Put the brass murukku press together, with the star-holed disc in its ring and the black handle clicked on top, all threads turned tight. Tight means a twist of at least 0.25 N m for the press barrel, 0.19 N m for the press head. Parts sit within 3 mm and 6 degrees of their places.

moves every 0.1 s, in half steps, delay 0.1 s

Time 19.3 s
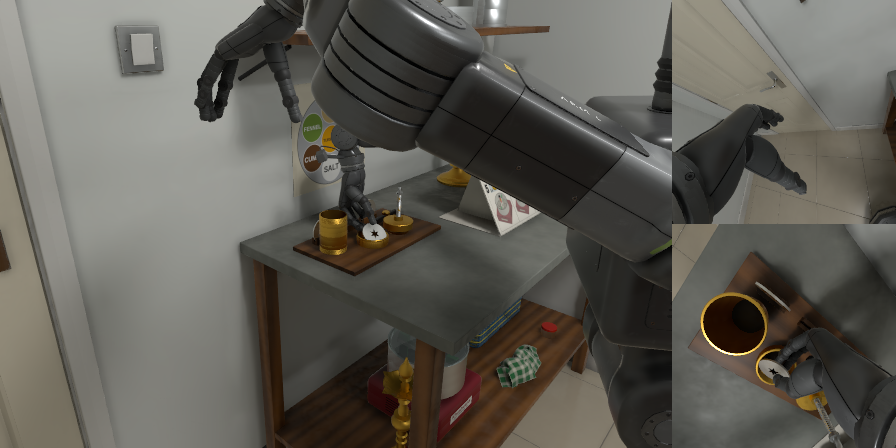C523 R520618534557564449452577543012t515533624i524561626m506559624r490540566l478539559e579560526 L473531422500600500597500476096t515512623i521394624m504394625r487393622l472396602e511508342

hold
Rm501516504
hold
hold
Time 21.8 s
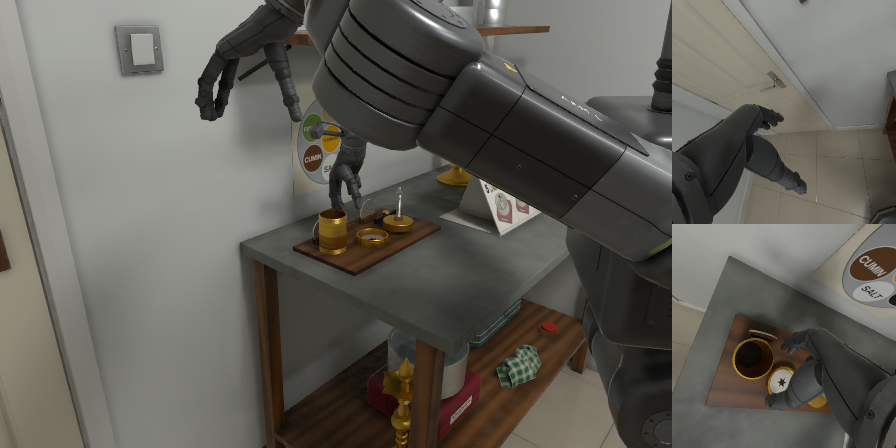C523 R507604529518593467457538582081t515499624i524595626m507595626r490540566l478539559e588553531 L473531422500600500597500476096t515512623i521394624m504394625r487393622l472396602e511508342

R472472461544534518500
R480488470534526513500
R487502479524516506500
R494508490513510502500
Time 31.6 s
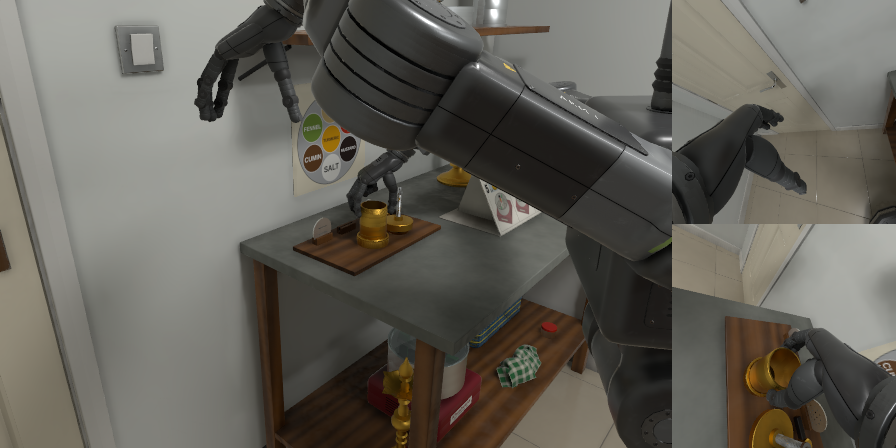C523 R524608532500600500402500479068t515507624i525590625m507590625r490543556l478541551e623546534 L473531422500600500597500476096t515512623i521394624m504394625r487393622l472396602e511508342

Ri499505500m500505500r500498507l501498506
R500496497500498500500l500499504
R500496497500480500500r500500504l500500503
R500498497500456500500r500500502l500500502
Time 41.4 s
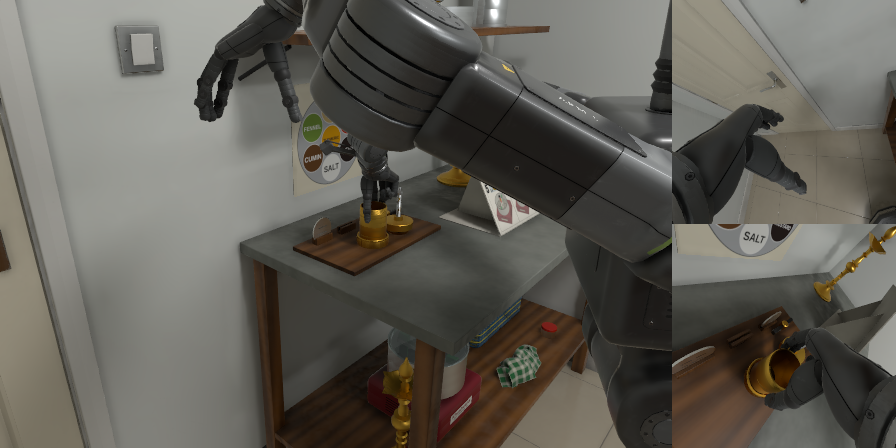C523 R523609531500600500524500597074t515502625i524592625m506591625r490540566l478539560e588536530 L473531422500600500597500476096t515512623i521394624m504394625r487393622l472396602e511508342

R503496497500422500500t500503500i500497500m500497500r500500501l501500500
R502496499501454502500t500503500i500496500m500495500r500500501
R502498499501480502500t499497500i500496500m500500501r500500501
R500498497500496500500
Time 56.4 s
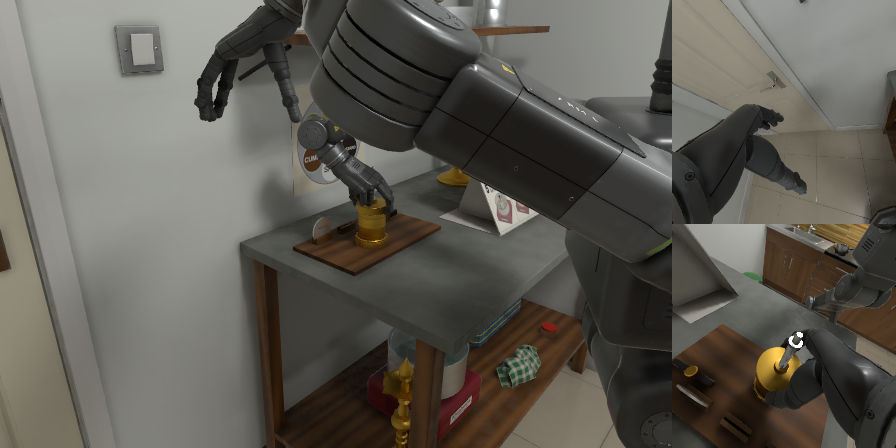C523 R521604530521593529580500440071t516505624i524592625m506591625r490543556l478542551e561540517 L473531422500600500597500476096t515512623i521394624m504394625r487393622l472396602e511508342

R500502503501598502500
R500502503501596502500
R501502504500598500500e528512521
R501502504500596500500t499527498m500488499
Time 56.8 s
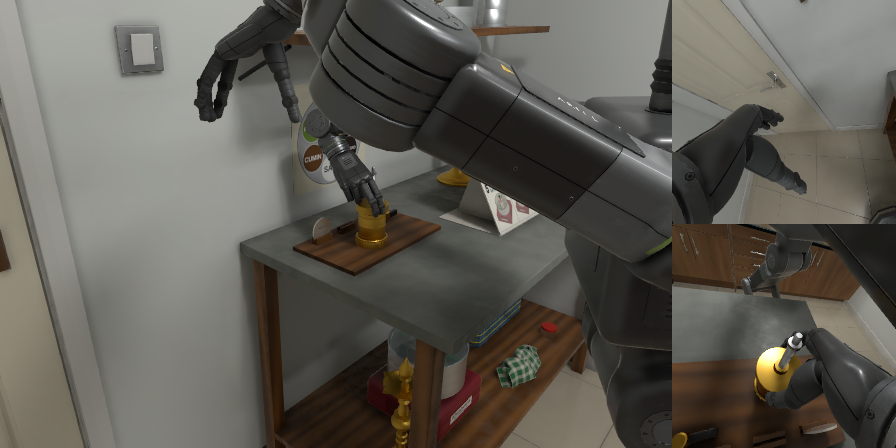C523 R521605531535593507518500402071t516504624i524591625m506590625r490543556l478542551e562545518 L473531422500600500597500476096t515512623i521394624m504394625r487393622l472396602e511508342

R503502503501596502500
R505502503501598502500
R505502503498598501500
R505502503498598501500
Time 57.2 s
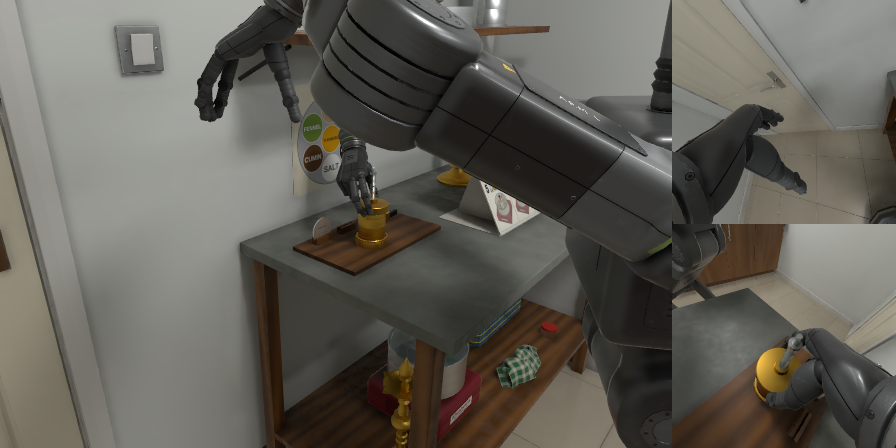C523 R521605532533593487460501408071t514504624i524590626m507590625r490543556l478542551e574544526 L473531422500600500597500476096t515512623i521394624m504394625r487393622l472396602e511508342

R507502502501596502500
R507502499501596502500
R507500499501598502500
R509502498498596501500t501521499i499493500m500491499
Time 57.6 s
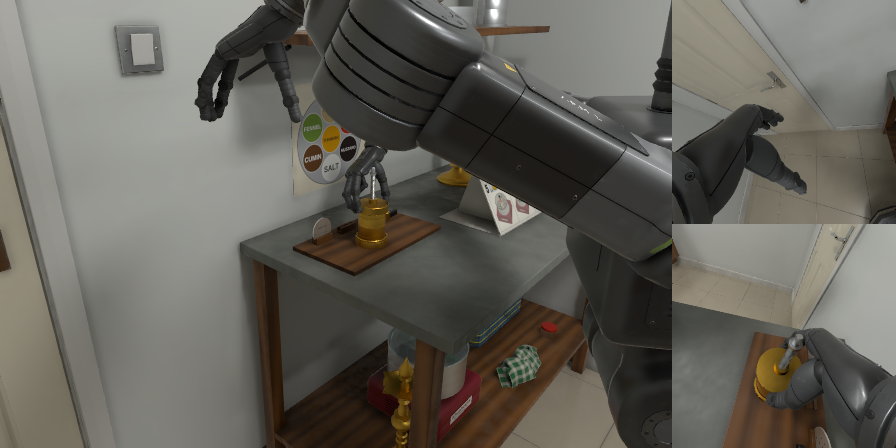C523 R522605532518593469412501452071t514504624i524590626m507590625r490543556l478542551e599543534 L473531422500600500597500476096t515512623i521394624m504394625r487393622l472396602e511508342

R507498496498582501500t500507500i500498500m500497500
R505496496500562503500t500499500i500501500m500501500
R502496496501536502500t500498500i500501500m500501500
Rt501499500i500502500m500502500
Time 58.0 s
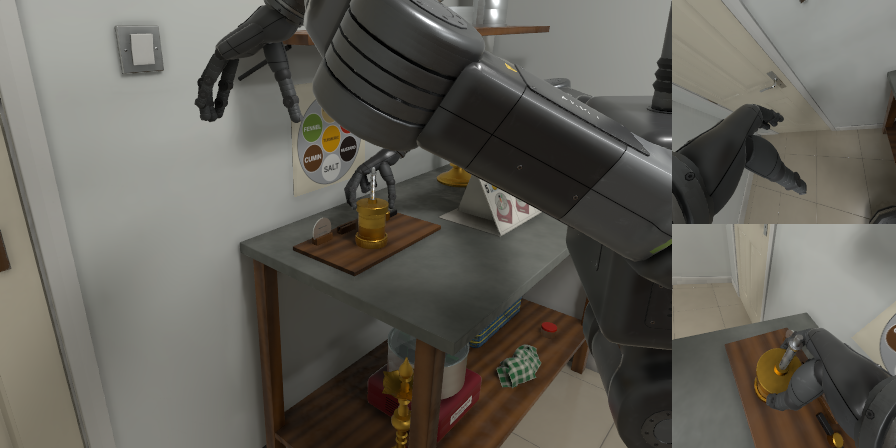C523 R522605532500593464400501502074t513502624i525591625m507591625r490543556l478542551e619545534 L473531422500600500597500476096t515512623i521394624m504394625r487393622l472396602e511508342

Rt501499500i500503500m500502500
Rt502494500i500506500m500505500r500499501l500499501
Rt502489500i500510500m500510500r500499502
Ri499507500m500508500r500499505l501498505
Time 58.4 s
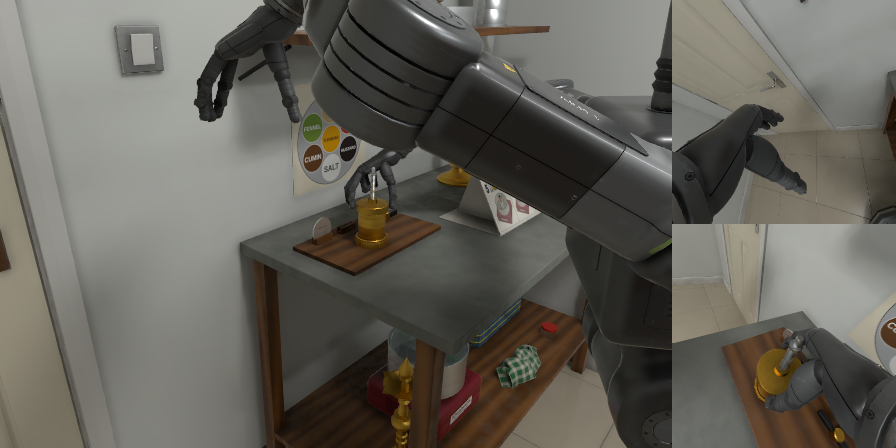C523 R522604532499593464400501504083t514497624i525597625m507595625r490542556l478541551e621545534 L473531422500600500597500476096t515512623i521394624m504394625r487393622l472396602e511508342

Rt500496500r500499504l501499504
R502498499500490500500t500501500r500499507
R500496497500468500500l500499504
R497496497500440500500r500499505l500499504
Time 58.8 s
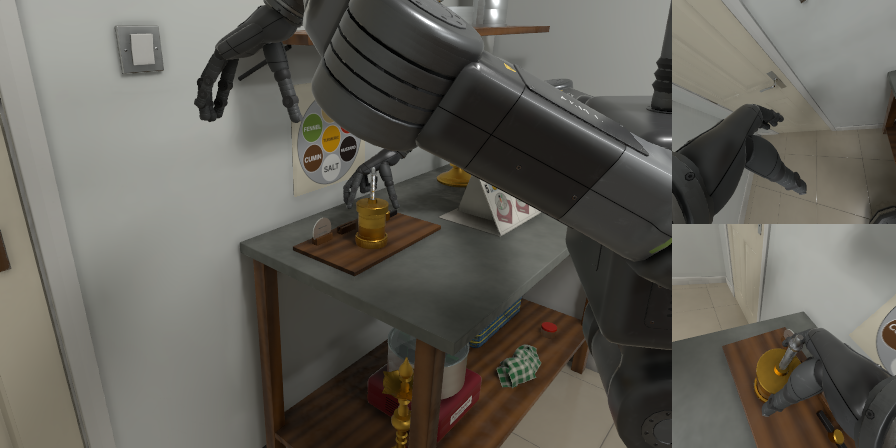C523 R522605532501593464400501500096t515491624i524602625m507602625r490541563l478540556e621545534 L473531422500600500597500476096t515512623i521394624m504394625r487393622l472396602e511508342

R492496497500414500500r500500502
R490498495500394500500r500500501
R492496494500386500500
R494496492500384500500
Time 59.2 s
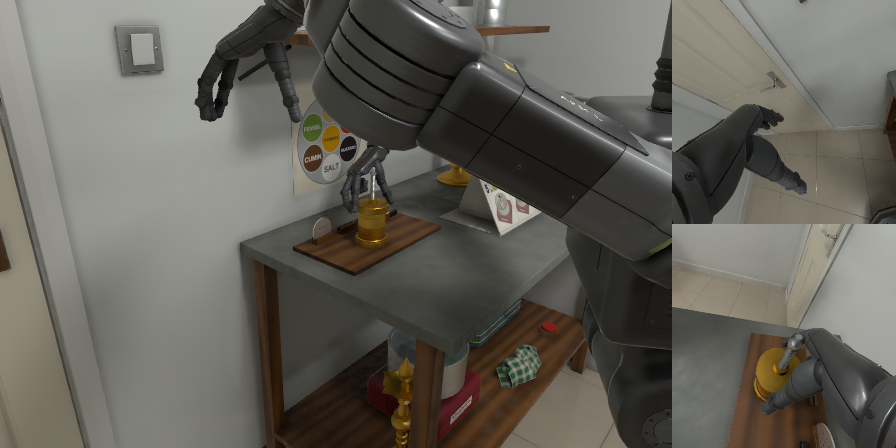C523 R522605532521593471418501442095t515492624i524602625m507602625r490540566l478539559e602543534 L473531422500600500597500476096t515512623i521394624m504394625r487393622l472396602e511508342

R495496491500384500500
R499498490500384500500
R501496489500384500500
R502496490502384499500e402494431
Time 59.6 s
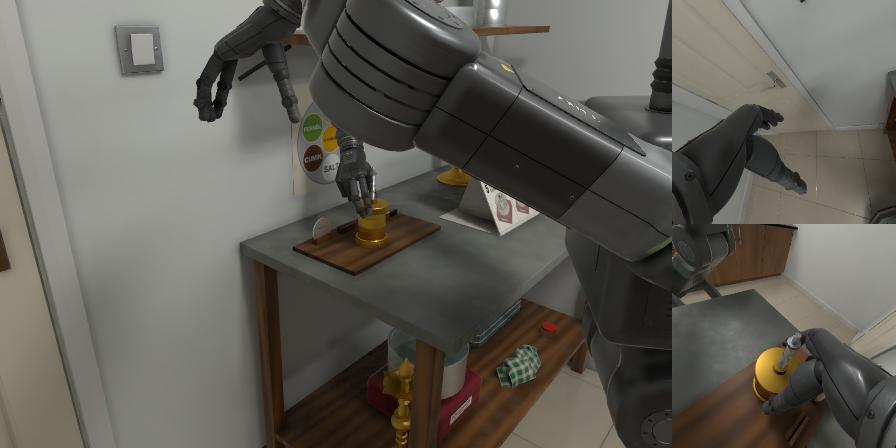C523 R521604531535594497495499400095t515492624i524602625m507602625r490540566l478539559e567546521 L472531422500600500597500476096t515512623i521394624m504394625r487393622l472396602e511508342

R502496490503384500500e432474448
R505494493503386500500e467464470
R506496492502384499500e488460486
R509498492502384499500e504452499
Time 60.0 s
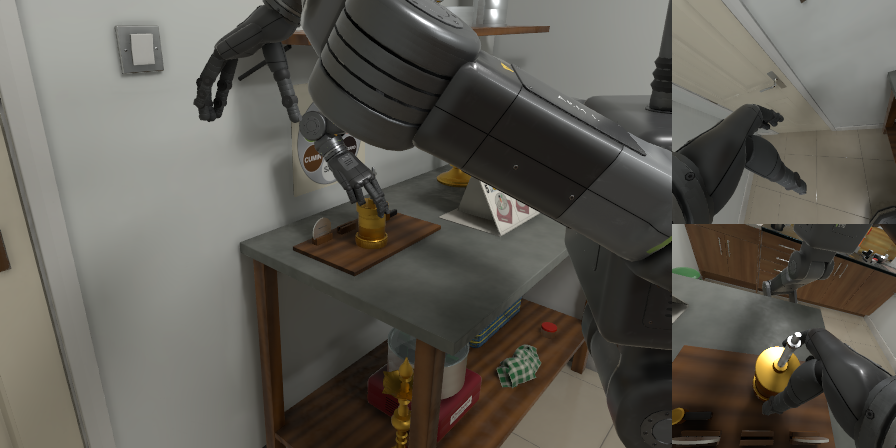C523 R521604531528594521560500420095t515492624i524602625m507602625r490540566l478539559e559542515 L472531422500600500597500476096t515512623i521394624m504394625r487393622l472396602e512508342

R508496494502386499500e521452509
R508496494500386500500e531454515
R509496495500386500500
R509496495500386500500
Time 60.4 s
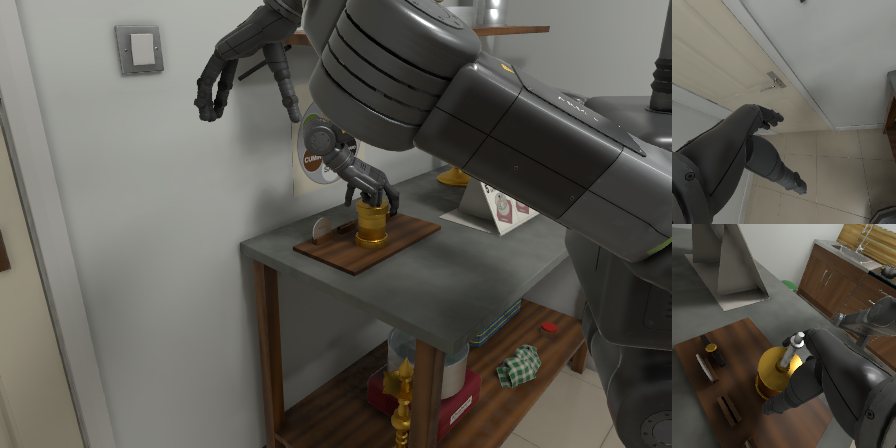C523 R521604531500593536600500499095t515492624i524602625m507602625r490540566l478539559e565530518 L473531422500600500597500476096t515512623i521394624m504394625r487393622l472396602e511508342

R510498497500388500500
R510498497500388500500e581498546
R509498498500386500500e603524557
R508498501500386500500t500506500i500496500m500495500e620552558
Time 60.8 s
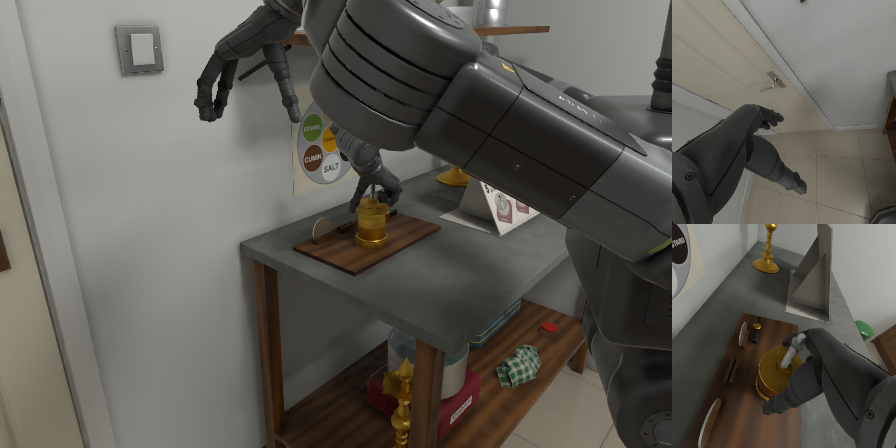C523 R522604530477594527578501563095t515492624i524602625m507602625r490540566l478539559e575527524 L473531422500600500597500476096t515512623i521394624m504394625r487393622l472396602e511508342

R507498502500386500500t500507500m500494500e640566554
R507496505501386502500i500496499
R505494506501388502500t500501500i500498500m500499500
R502494506501394502500t500501500i500497500m500498500
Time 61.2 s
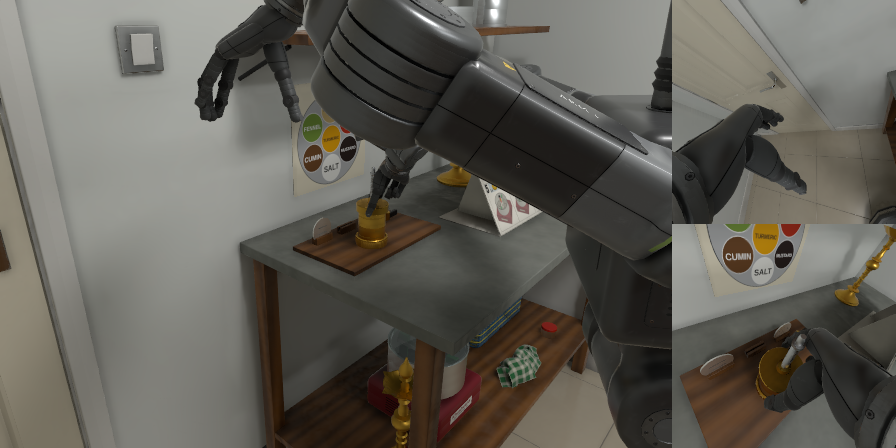C523 R522604530465594502509501600083t515499624i524597625m507596625r490540566l478539559e603538534 L473531422500600500597500476096t515512623i521394624m504394625r487393622l472396602e511508342

R501496504501412502500i500498500
R500498503501436502500t500506500i500496500m500495500
R498496501501468502500t500507500i500495500m500495500
Rt500506500i500499500m500499500
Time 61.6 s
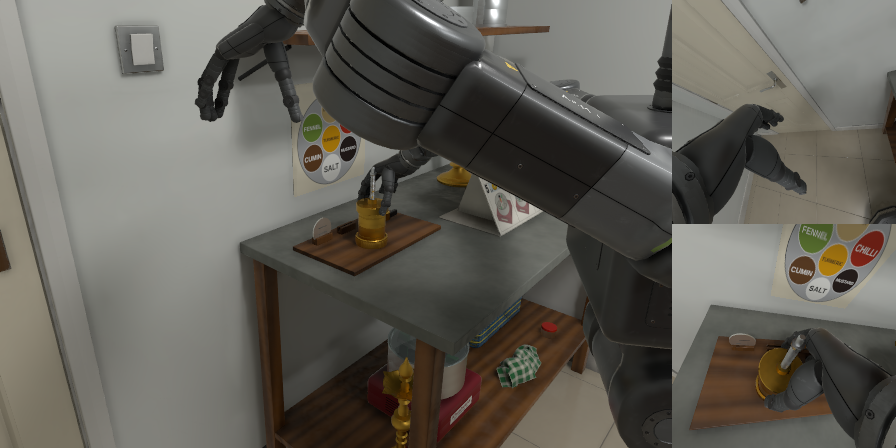C523 R523604531468594484456500590078t515501624i523594625m506594625r490540566l478539559e624545534 L473531422500600500597500476096t515512623i521394624m504394625r487393622l472396602e511508342

Rt500506500m500501500
R500498497t500509500i500496500m500495500
R502498499500500500500t501518500i500489501m500489500r500500497l501501498
Rt502527498i499484501m500484499
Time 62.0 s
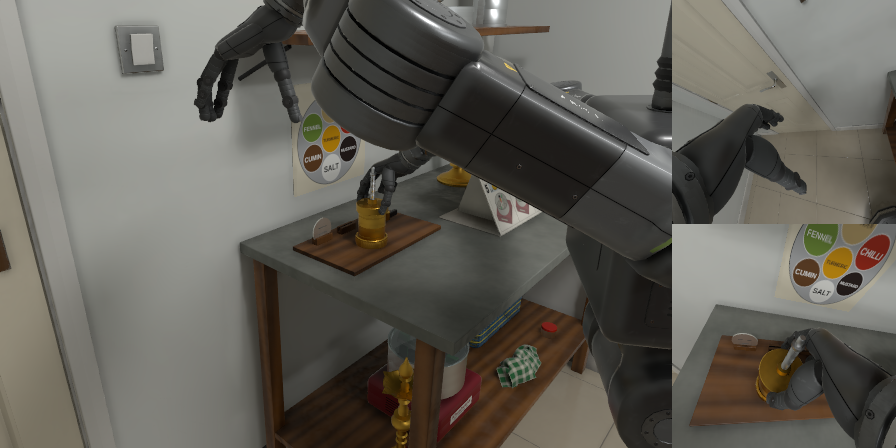C523 R522604531468593484454500589073t514505624i524593625m506594625r490540565l478539559e626546533 L473531422500600500597500476096t515512623i521394624m504394625r487393622l472396602e511508342

Rt503527498r500500497l501501497
Rt503528497i499485500m500485498r500500497
Rr500500497l500500498
Rr500500497l500500498
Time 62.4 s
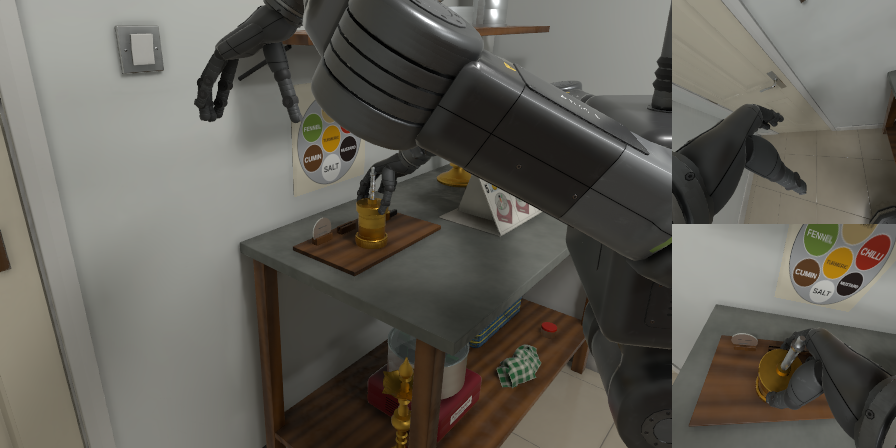C523 R522604531468593484454500589071t515505624i524591626m506592625r490540562l479540556e626546533 L473531422500600500597500476096t515512623i521394624m504394625r487393622l472396602e511508342

hold
Ri498486500r500501497l500501498
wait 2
Rm500486499r499501498l500501498
R500500497
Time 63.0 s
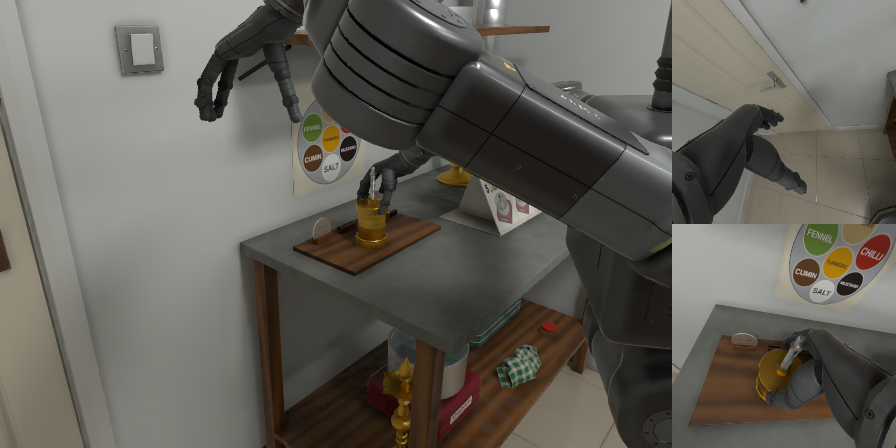C523 R522604531468593484454500589071t515505624i524591626m506592625r490542557l478542552e626546533 L473531422500600500597500476096t515512623i521394624m504394625r487393622l472396602e511508342

hold
Rr500501499
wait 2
R502504496500520500500
R502506493500544500500
R501508492499572498500
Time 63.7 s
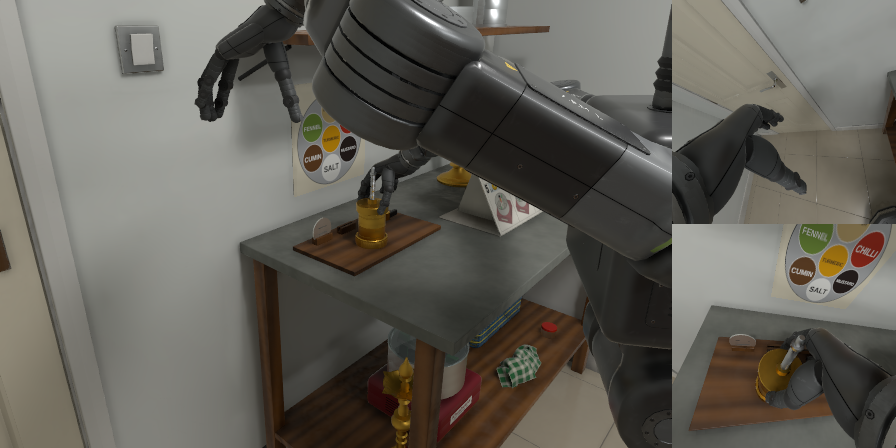C523 R522604531467593486462500592071t516506624i524591625m507592625r490543556l478542551e625545534 L473531422500600500597500476096t515512623i521394624m504394625r487393622l472396602e511508342

R499510490499590498500
R498510488499598498500e366466493
R497508490499600498500e365470483
R495508491499602498500e367478474
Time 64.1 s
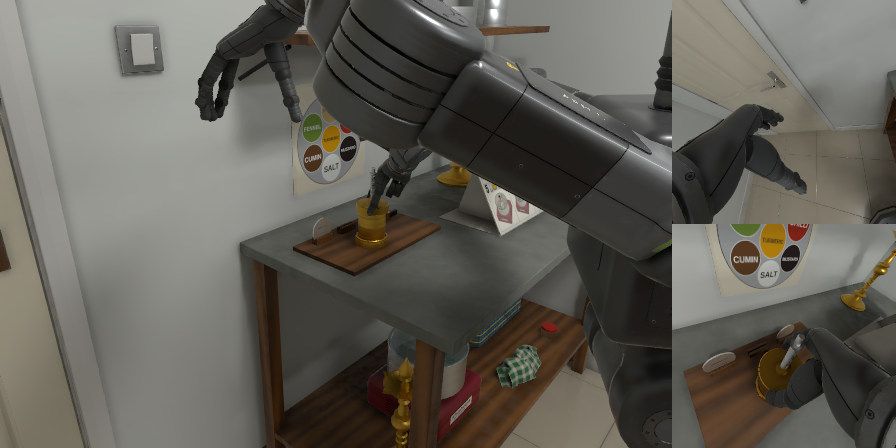C523 R522604531464593507521500598071t516506624i524592625m507593625r490543556l478542551e605540534 L473531422500600500597500476096t515512623i521394624m504394625r487393622l472396602e511508342

R495508491499602498500e383492468
R494508492499600498500e396504465
R494508492499600498500e407502461
R492508494499600498500e414496458
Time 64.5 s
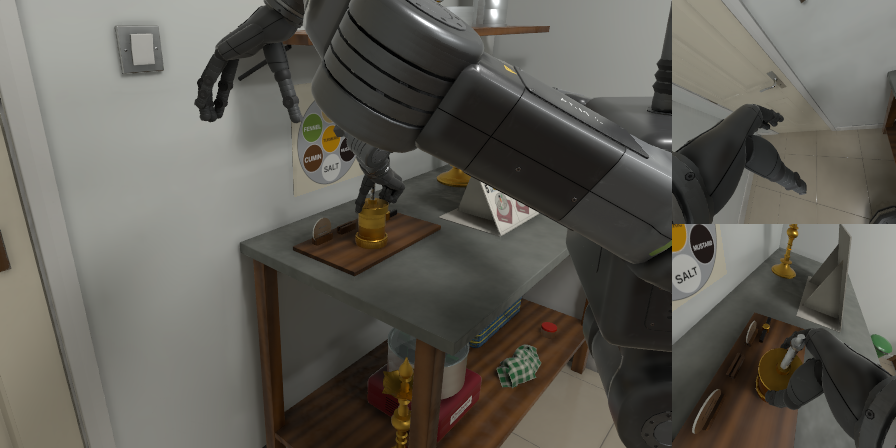C523 R522604531478593528579500562071t517506624i524592625m507593625r490543556l478542551e582537529 L473531422500600500597500476096t515512623i521394624m504394625r487393622l472396602e511508342

R493508495497600500500t499527497i498484500m499484499e421494457
R492508497498600501500e439504462
R492508497498602501500
R492508499498600501500
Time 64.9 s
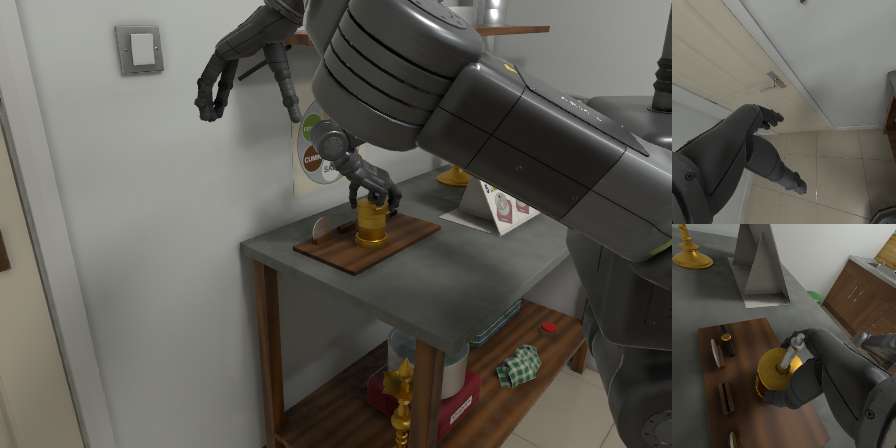C523 R521604531501593536600500497071t518506624i524592625m507593625r490543556l478542551e567536521 L473531422500600500597500476096t515512623i521394624m504394625r487393622l472396602e511508342

R493508501498600501500
R493508501501600502500t497527497m500485499e468522475
R493508501501598502500e473516478
R494506502500598503500e488518489
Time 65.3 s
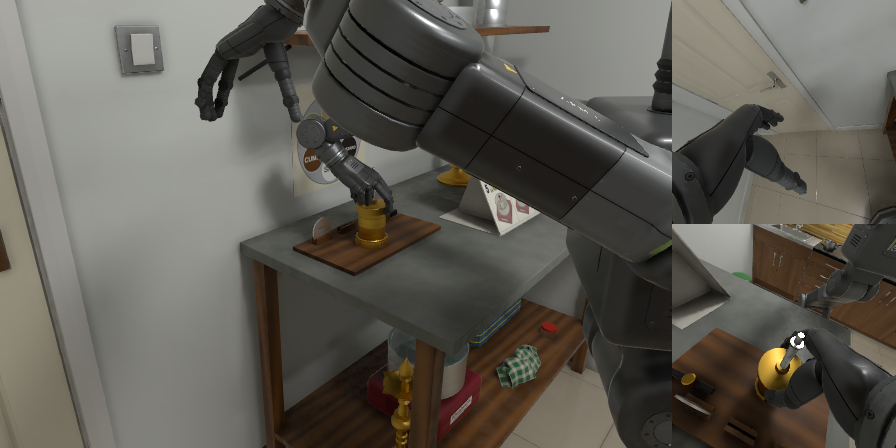C523 R521605531525593527575499434071t518506624i525592625m507593625r490543556l478542551e560542516 L473531422500600500597500476096t515512623i521394624m504394625r487393622l472396602e511508342

R495506504500602503500
R497506505501600502500t495527497
R498508504501600502500
R500506503501600502500
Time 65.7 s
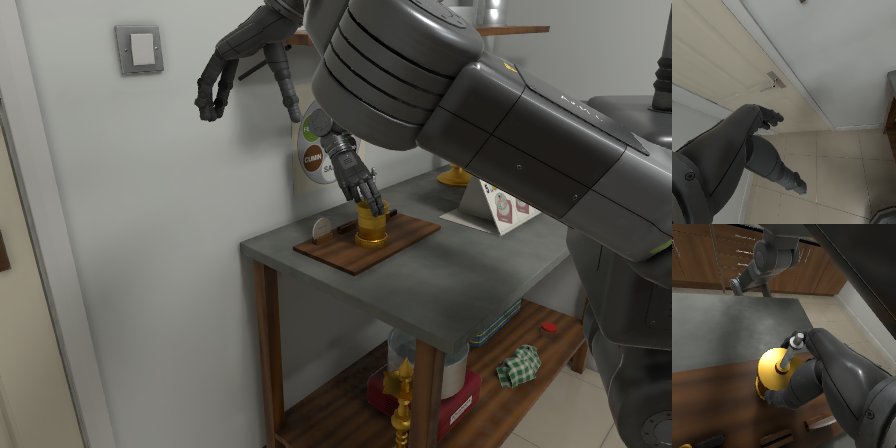C523 R522605532536593506516500401071t518506624i525592625m508593625r490543556l478542551e560545516 L473531422500600500597500476096t515512623i521394624m504394625r487393622l472396602e511508342

R501506504501602502500
R501506504501604502500
R503506503501604502500
R503506503501604502500
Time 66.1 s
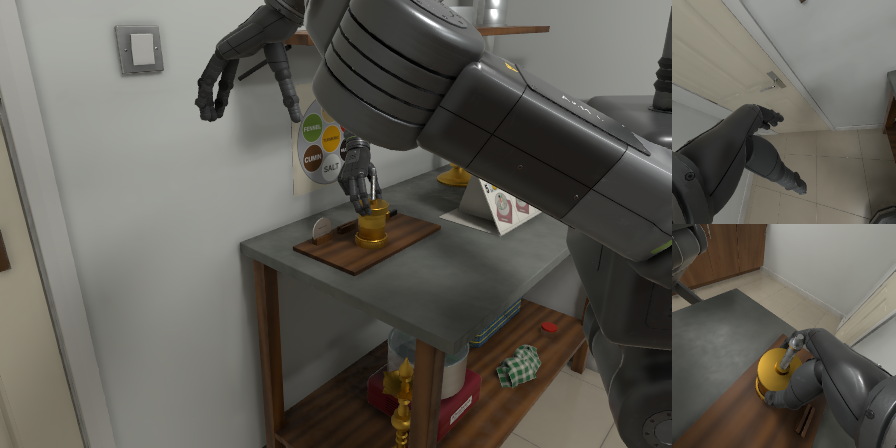C523 R522605532532593482449501414071t517505624i525591625m508592625r490543556l478542551e578544527 L473531422500600500597500476096t515512623i521394624m504394625r487393622l472396602e511508342

R504506502501602502500
R506506500501602502500
R506504500501598502500t497522499i498490501m499490500
R506500500501584502500t500507500i500497500m500497500
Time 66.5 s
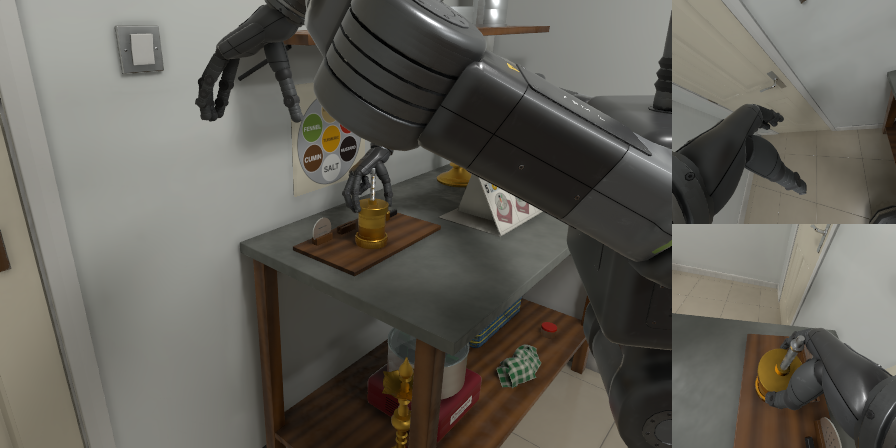C523 R522605531513593467406501466071t516505624i525591625m508592625r490543556l478542551e605543534 L473531422500600500597500476096t515512623i521394624m504394625r487393622l472396602e511508342

R504498499500566503500t501500500i500501500m500501500
R502498499498538501500t501499500i500501500
Rt501498500i500502500m500501500
Rt500498500i500502500m500502500
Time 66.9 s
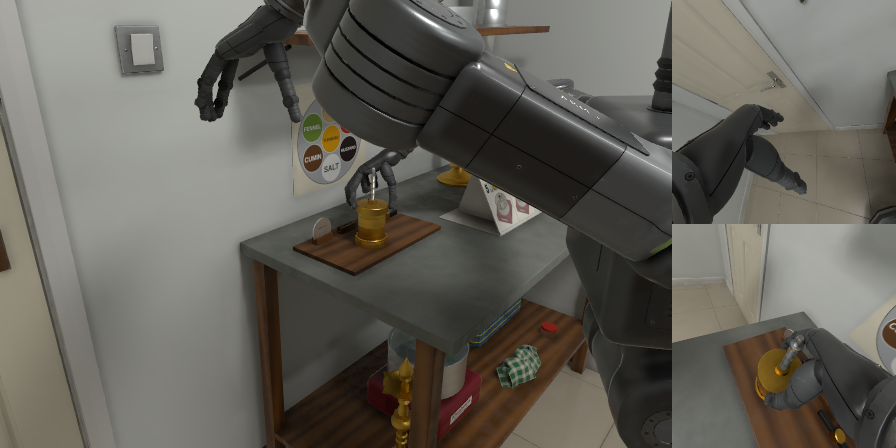C523 R522605531499593464400501504076t516502624i525593625m508593625r490543556l478542551e621545534 L473531422500600500597500476096t515512623i521394624m504394625r487393622l472396602e511508342

Rt500494500i500505500m500506500r500499501l500499501
Rt499488499i499508500m499510500r500497503l500500503
Rt499491500i499507500m499507500r500498506l501498505
Rm499503500l500499503
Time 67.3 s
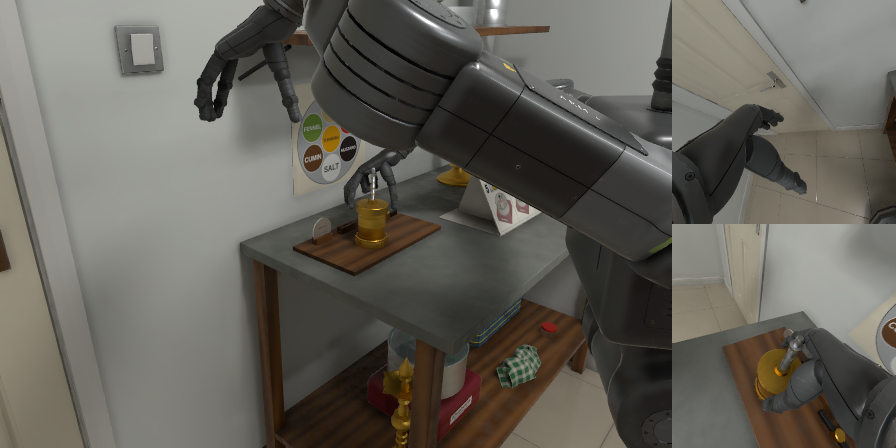C523 R522605531499593464400501504092t516493624i524600625m507601625r490540558l478541553e621545534 L473531422500600500597500476096t515512623i521394624m504394625r487393622l472396602e511508342

R502498499500496500500t499500500r500500503l501498504
R499498498500476500500r500500502
R497498500502450499500t500501500r500500502l501499503
R494498500502420499500r500500502
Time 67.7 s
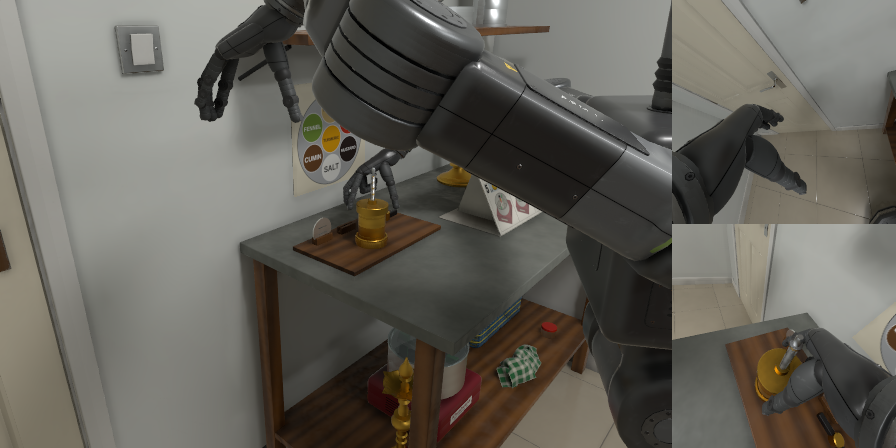C523 R522605532503593464400501493096t515491624i524602625m507602625r490540563l479539558e620545534 L473531422500600500597500476096t515512623i521394624m504394625r487393622l472396602e511508342

R492496497500400500500r500500502l500500502e369486494
R492496494498388501500r500500502
R492496494500384503500
R495498491501384502500
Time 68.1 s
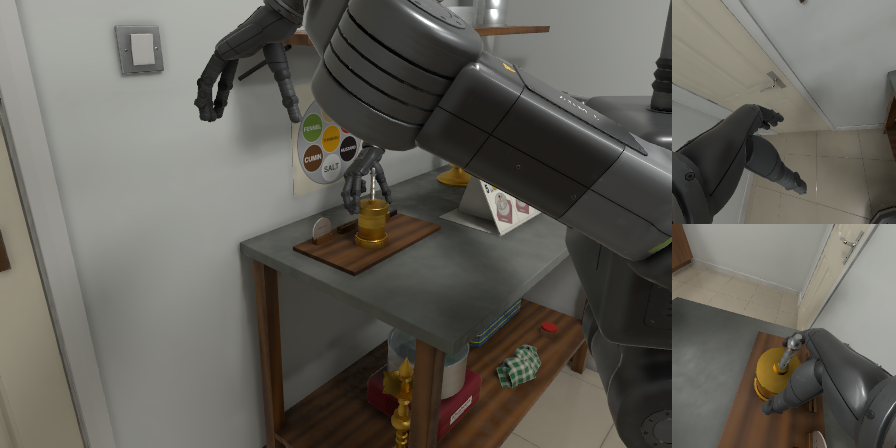C523 R522605532525593474427501431095t515492624i524602625m507602625r490540565l479539560e597542533 L472531422500600500597500476096t515512623i521394624m504394625r487393622l472396602e511508342

R497498490500384500500
R499496490502384499500
R501496489502384499500
R502496490502384499500e427490442
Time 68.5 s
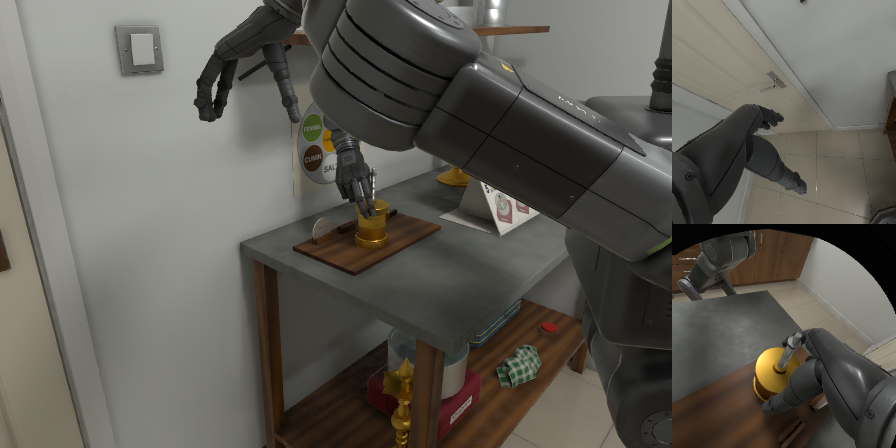C523 R521605532535594499499500400095t515492624i524602625m507602625r490540566l479539560e568546522 L472531422500600500597500476096t515512623i521394624m504394625r487393622l472396602e511508342

R503498492502384499500e455472459
R505496493503386500500e482456481
R506496492503386500500
R509496492502384499500
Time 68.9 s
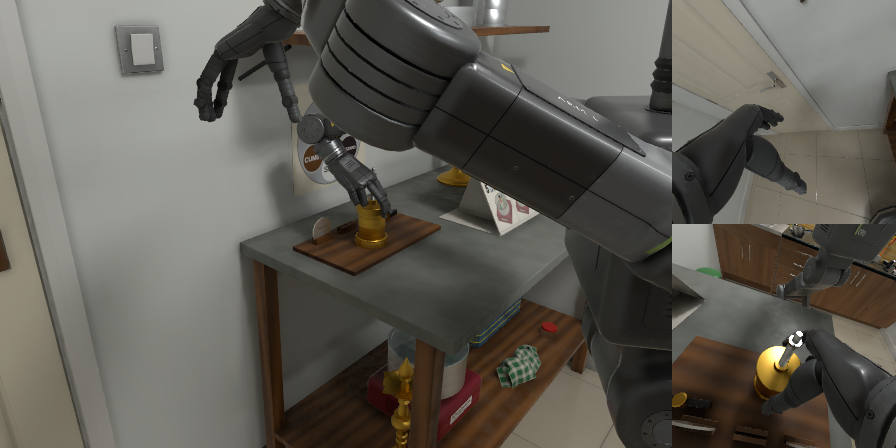C523 R520605531525594525571500429095t515492624i524602625m507602625r490540566l479539560e558541514 L473531422500600500597500476096t515512623i521394624m504394625r487393622l472396602e511508342

R509496492500386500500
R509498495500386500500
R509498495500386500500
R510498497500386500500e555460527
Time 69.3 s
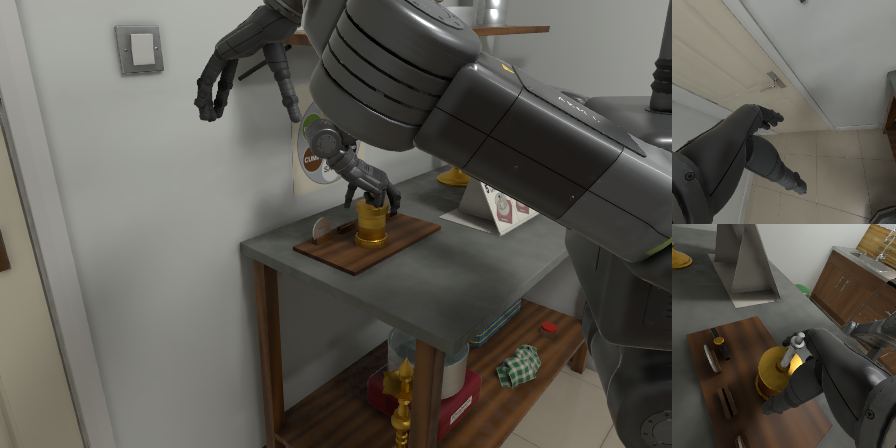C523 R521605531499593536600501502095t515492624i524602625m507602625r490540566l479539560e564531518 L473531422500600500597500476096t515512623i521394624m504394625r487393622l472396602e511508342

R510498497500386500500e573484540
R509498498500386500500e595514553
R507500499500386500500t500505500i500497500m500496500e618550562
R507496502500388500500t500507500i500495500m500494500e635564556
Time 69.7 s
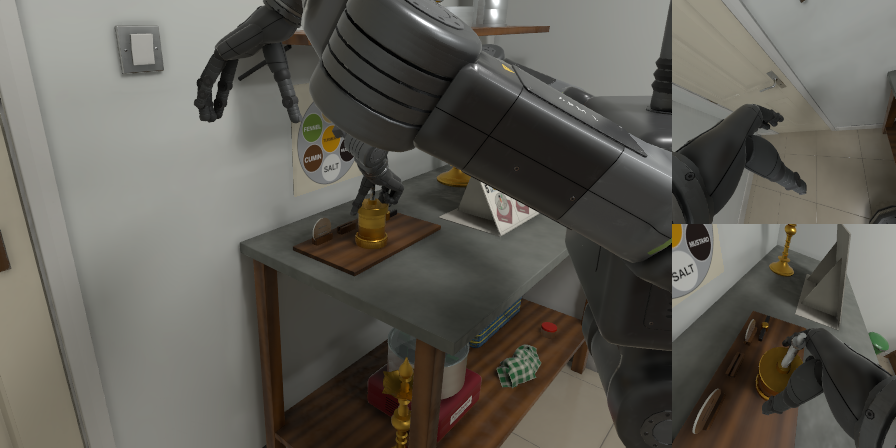C523 R521605530473594523568501574095t515492624i524602625m507602625r490540566l479539560e579528526 L473531422500600500597500476096t515512623i521394624m504394625r487393622l472396602e511508342

R507496505501386502500i500495500m500494500
R505494506501386502500t500502500i499500500m500499500
R504496505501390502500t500501500i500498500m500498500
R504496505501406502500
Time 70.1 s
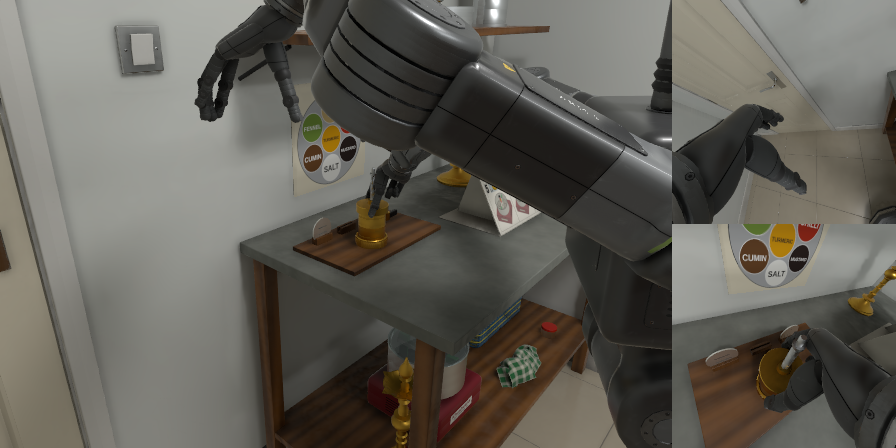C523 R522605530465594497495501600084t515498624i523598625m507597625r490540566l479539560e607539534 L473531422500600500597500476096t515512623i521394624m504394625r487393622l472396602e511508342

R501496504501428502500t500505500m500497500
R500496503501458502500t500507500i500496500m500494500
R498498501i500495500
Rt499506500i500495500m500500501
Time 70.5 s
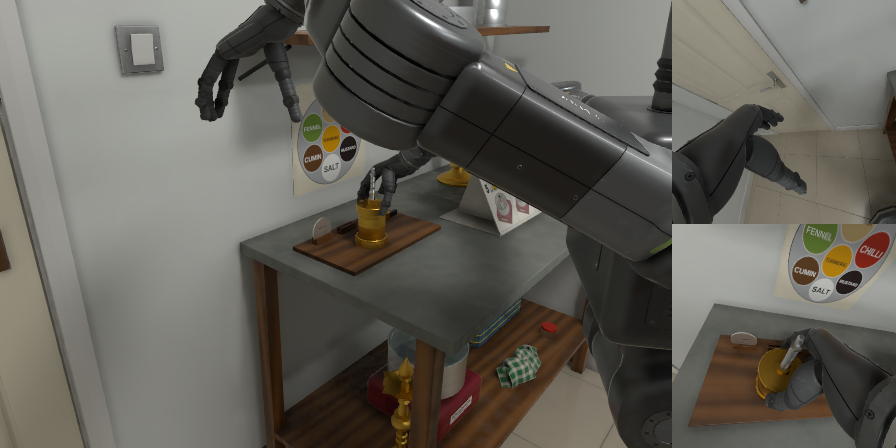C523 R522604531469594484454500589075t516503624i524593625m507593625r490540566l479539560e625546533 L473531422500600500597500476096t515512623i521394624m504394625r487393622l472396602e511508342

Rt499503500i500500501m500499500
Rt501526498i499490500m500488499r500500499l500500498
Rt504548490i498477499m499475496r500500497l501500497
Rt506562478i498467496m499467492
Rr500500497l501501497
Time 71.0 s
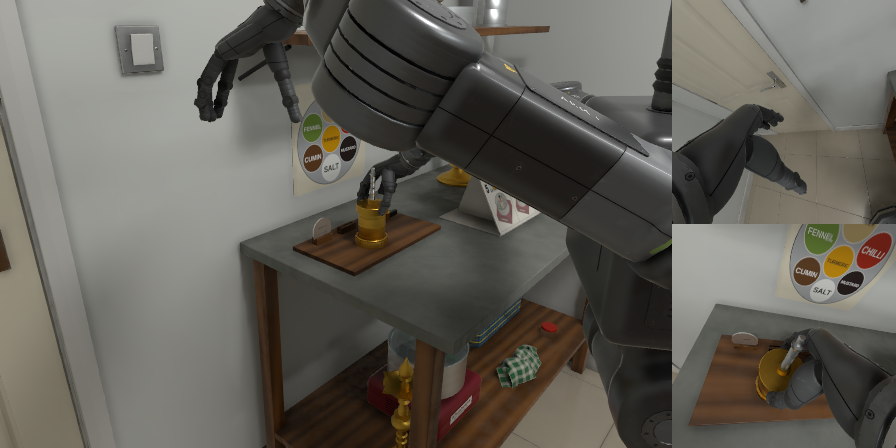C523 R522605531468593483454500589070t515506624i524591626m506592625r490540565l479539558e625546533 L473531422500600500597500476096t515512623i521394624m504394625r487393622l472396602e511508342

Rt506562477i498467496m500466492r500500497
Rt506562476l501500498
Rr500500497l500500498
hold
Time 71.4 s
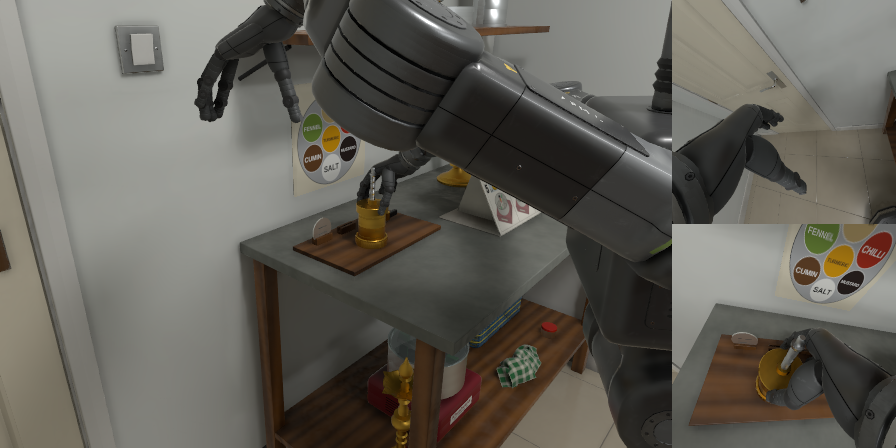C523 R522605531469593483454501589069t516507625i525590626m507592625r490540560l479539555e626546533 L473531422500600500597500476096t515512623i521394624m504394625r487393622l472396602e511508342

Rr500501497l500500498
R500500497501506502500
R500504497501520502500r500501498l500501498
R500506494500544500500
R499506493502572499500
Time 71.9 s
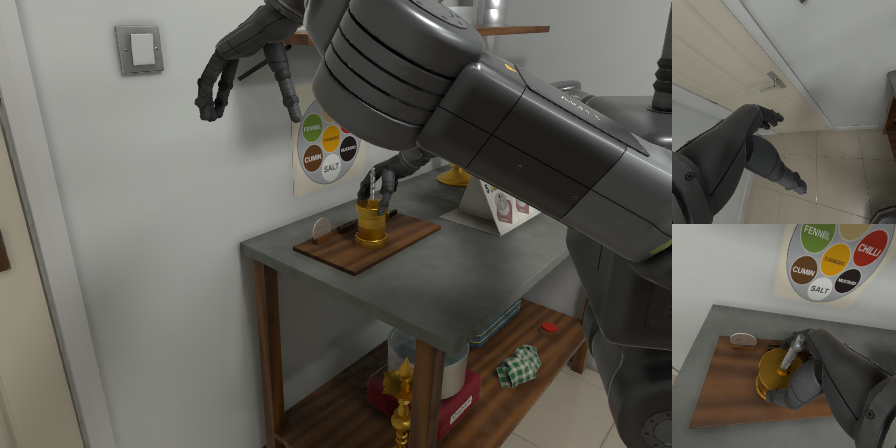C523 R522605531467593485459500591069t516507625i525590626m507592625r490541558l479540553e624546534 L473531422500600500597500476096t515512623i521394624m504394625r487393622l472396602e511508342

R498506491502592499500i496467495r499501499l500501499
R498506491502600499500
R497506490500604500500
R495506491500604500500r500502499
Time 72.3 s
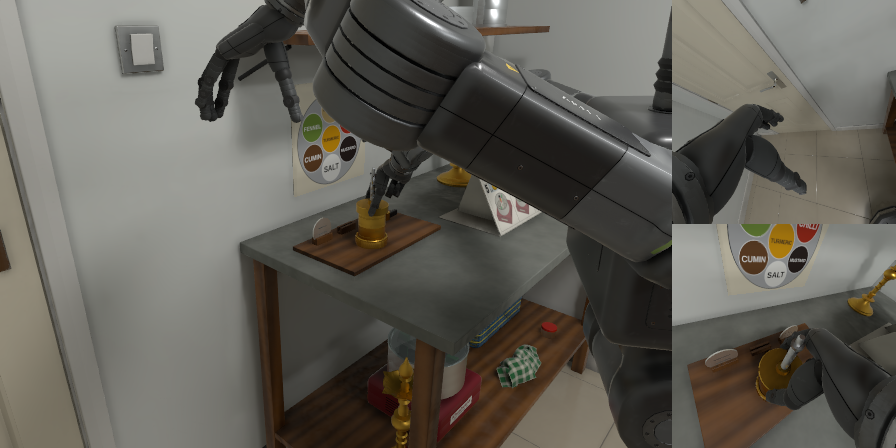C523 R522605531464593504514501599069t516507625i525590626m507592625r490541556l478541551e605540534 L473531422500600500597500476096t515512623i521394624m504394625r487393622l472396602e511508342

R495506491500602497500
R494506492500602497500e391498461
R494506492499602498500e405494460
R492506494500600500500e413490456
